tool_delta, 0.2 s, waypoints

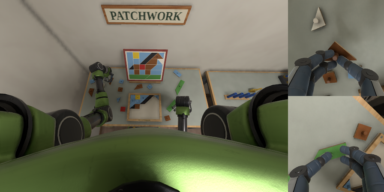R 270 789 204, -10 99 -8, -79 -12 -60, 16, tips 0 -17 145, 12 16 147, -12 15 146. L -322 805 476, -6 99 -10, 47 12 87, 1, tips 0 10 145, 12 -12 147, -12 -5 145. Base. Head -2 69. Camera 1674, 0 93 36, 100 0 0

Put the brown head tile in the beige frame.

R500500500500500500501t500500500i500501500m500499499 L444505494500502519499t500496499i500506498m500500500 B500500500
